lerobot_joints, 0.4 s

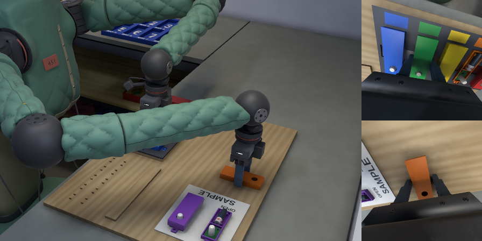R joints 95 44 -93 87 -87 91 -130, 885 -282 847, 0 0 -100, 13 99 0, 55. L joints 104 13 -97 110 100 -82 88, 591 -169 864, 0 0 -100, 13 99 0, 42. Torso joints 470. Camera 1012 -1268 1579, -26 83 -50, 95 32 4
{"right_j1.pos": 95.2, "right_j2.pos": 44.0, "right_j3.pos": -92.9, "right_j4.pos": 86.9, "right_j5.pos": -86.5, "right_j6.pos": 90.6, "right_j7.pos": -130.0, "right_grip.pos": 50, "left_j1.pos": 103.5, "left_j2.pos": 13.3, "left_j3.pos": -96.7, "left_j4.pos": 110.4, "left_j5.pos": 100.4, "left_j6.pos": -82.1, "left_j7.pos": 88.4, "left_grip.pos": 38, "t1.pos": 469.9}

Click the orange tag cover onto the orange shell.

{"right_j1.pos": 95.2, "right_j2.pos": 44.0, "right_j3.pos": -92.8, "right_j4.pos": 86.7, "right_j5.pos": -86.4, "right_j6.pos": 90.6, "right_j7.pos": -130.1, "right_grip.pos": 27, "left_j1.pos": 102.9, "left_j2.pos": 13.2, "left_j3.pos": -97.2, "left_j4.pos": 110.5, "left_j5.pos": 99.8, "left_j6.pos": -81.7, "left_j7.pos": 88.6, "left_grip.pos": 28, "t1.pos": 469.7}
